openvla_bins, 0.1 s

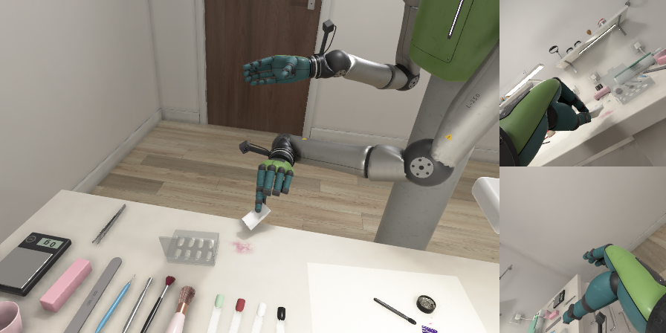R 39 -241 855, -61 45 -65, -79 -29 54, 96, tips 15 -12 123, 21 106 124, 4 106 125, -13 107 122, -28 104 102. L 21 86 706, -24 91 -35, 11 38 92, 0, tips 15 -41 126, 16 -55 126, 6 -44 66, -10 -41 59, -22 -41 54. Camera 499, 4 -84 -55

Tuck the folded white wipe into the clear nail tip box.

128 128 128 128 128 128 255 128 128 128 128 128 128 128 128 128 128 128 128 128 128 128 123 128 123 129 139 133 0 128 128 128 128 128 128 128 128 128 128 128 128 128 128 128
